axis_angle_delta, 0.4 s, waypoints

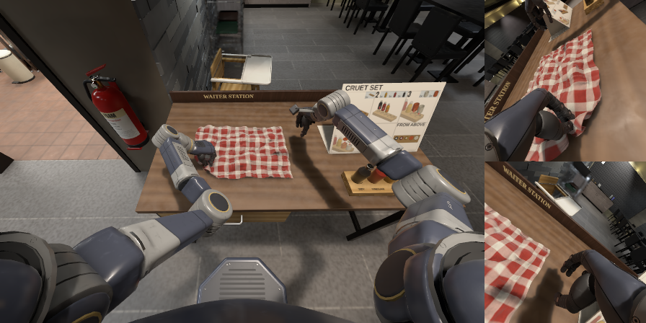R 653 -254 923, 0 0 -100, 100 0 0, 40, tips 15 19 124, 24 74 125, 7 74 125, -10 40 66, -22 39 59. L 551 147 819, 0 0 -100, -49 87 0, 0, tips 15 -37 125, 26 -50 126, 7 -51 125, -10 -43 56, -22 -41 51. Base. Head 0 54. Camera 107 -1 1452, 58 0 -81, 0 -100 0

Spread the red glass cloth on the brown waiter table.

right position: 0.0 0.1 0.0; gripper: 4.1; thumb: 0.0 0.0 0.0; index: 0.0 0.0 0.0; middle: 0.0 0.1 0.0; ring: 0.0 0.0 0.0; little: 0.0 0.0 -0.1
left position: 0.0 0.2 -0.2; rotation: 0.46 0.51 0.73 0.1; gripper: 0.0; thumb: 0.3 -2.4 -1.0; index: -0.5 0.8 -0.3; middle: -0.1 0.6 -0.4; ring: 0.0 0.1 0.2; little: 0.0 0.1 0.1
base: 0.1 0.0 0.0
